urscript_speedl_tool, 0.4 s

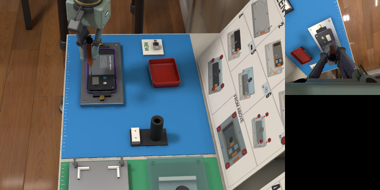R -88 747 848, 0 100 0, -95 0 32, 9. Camera 851, 3 72 69, 100 -5 0

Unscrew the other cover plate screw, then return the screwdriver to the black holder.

speedl(in_tool([0.002, 0.004, -0.008, 0.00, 0.00, 0.00]), a=5)
rq_move(254)
